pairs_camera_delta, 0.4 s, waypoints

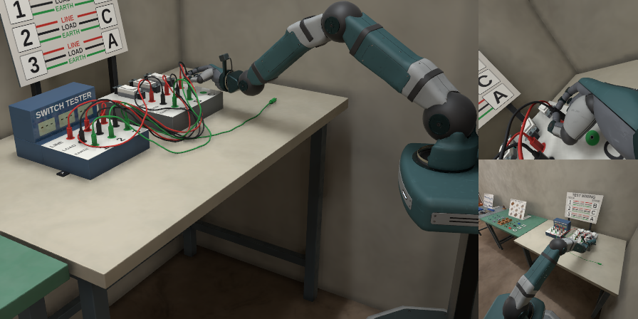R -163 -249 1873, -98 15 14, 6 -43 90, 2, tips 18 34 106, 20 56 108, 7 46 63. Base. Camera 667, -1 -90 -43

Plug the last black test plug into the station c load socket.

position x=+4 y=+9 z=+0 rotation rx=+0.0 ry=-0.1 rz=-0.1 grip=-2 thumb thumb_x=+0 thumb_y=+6 thumb_z=-2 index index_x=+1 index_y=-9 index_z=-6 middle middle_x=+0 middle_y=+0 middle_z=+0 | base forward=+0 left=+0 turn_left=+0.0
